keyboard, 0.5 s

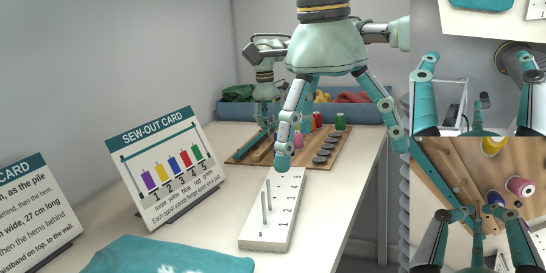R 169 418 1432, 0 100 0, 9 0 -100, 18, tips 0 -17 147, 15 9 147, -15 8 146. L 135 185 526, 0 100 0, -13 0 99, 142, tips 0 82 147, 71 -41 147, -71 -41 147. Camera 506, -3 29 96, 99 11 0

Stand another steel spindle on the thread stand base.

R> x12 thumb 0 7 1 index -5 -3 0 middle 4 -2 0
